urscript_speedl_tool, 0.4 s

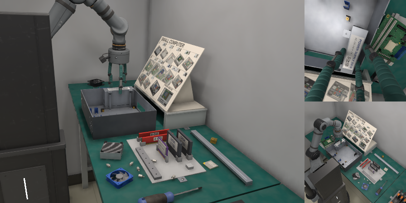R -151 392 1207, -2 100 5, -99 -2 14, 58. Base. Camera 491, 2 35 94, 100 -5 0

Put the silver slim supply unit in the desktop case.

speedl(in_tool([-0.001, -0.002, 0.021, 0.00, 0.00, 0.00]), a=5)
rq_move(175)
set_base([0.000, 0.000, 0.000])
